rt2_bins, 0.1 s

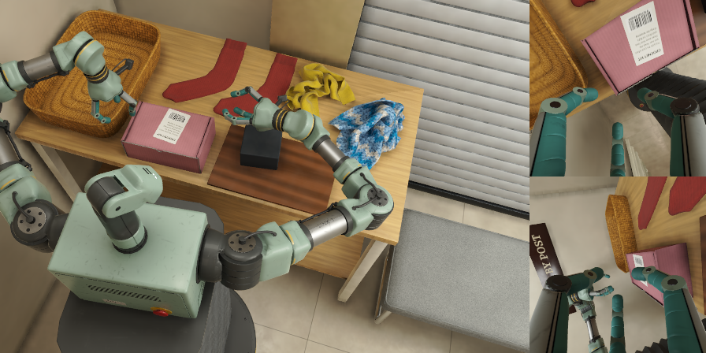R 550 -100 1016, 34 90 -27, -67 3 -74, 47, tips 0 -32 147, 27 16 147, -27 16 147. L 475 220 1016, 3 -12 -99, -8 -99 11, 65, tips 0 40 147, 35 -20 146, -35 -20 146. Base. Camera -284 -287 2128, 49 5 -87, 16 -99 4

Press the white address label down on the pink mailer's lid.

1 128 128 128 128 128 128 171 128 128 128 128 128 128 128 128 128 128 128 128 128 128 128 138 128 128 128 128 128 128 128 128 128 128 128 128
